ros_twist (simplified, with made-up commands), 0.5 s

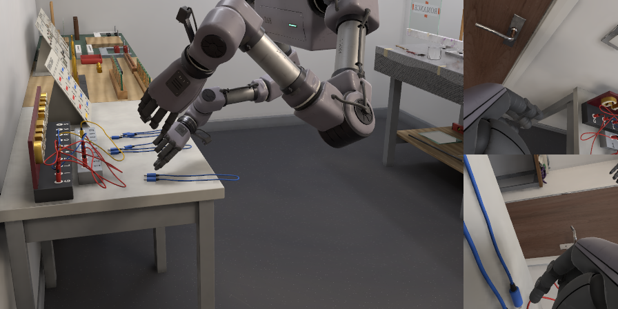R 359 -219 42, 72 -12 -68, 38 89 24, 10, tips 15 29 124, 22 64 126, 5 44 74, -11 40 66, -27 37 59. L 498 250 369, -33 -83 -46, -84 3 55, 96, tips 15 12 123, 26 -105 124, 5 -106 125, -16 -106 122, -40 -102 103. Base. Camera 905 1316 648, -43 -84 -34, -89 46 0

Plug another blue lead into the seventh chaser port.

right_twist: {linear: {x: 0.017, y: -0.003, z: -0.003}, angular: {x: 0.04, y: 0.00, z: -0.15}}
right_gripper: {position: 0.010}
right_thumb: {thumb_x: 0.000, thumb_y: 0.000, thumb_z: 0.000}
right_index: {index_x: 0.000, index_y: 0.000, index_z: 0.000}
right_middle: {middle_x: 0.000, middle_y: 0.000, middle_z: 0.000}
right_ring: {ring_x: 0.000, ring_y: 0.000, ring_z: 0.000}
right_little: {little_x: 0.000, little_y: 0.000, little_z: 0.000}
left_twist: {linear: {x: 0.000, y: 0.000, z: 0.000}, angular: {x: 0.00, y: 0.00, z: 0.00}}
left_gripper: {position: 0.096}
left_thumb: {thumb_x: 0.000, thumb_y: 0.000, thumb_z: 0.000}
left_index: {index_x: 0.000, index_y: 0.000, index_z: 0.000}
left_middle: {middle_x: 0.000, middle_y: 0.000, middle_z: 0.000}
left_ring: {ring_x: 0.000, ring_y: 0.000, ring_z: 0.000}
left_little: {little_x: 0.000, little_y: 0.000, little_z: 0.000}
cmd_vel: {linear: {x: 0.000, y: 0.000}, angular: {z: 0.000}}
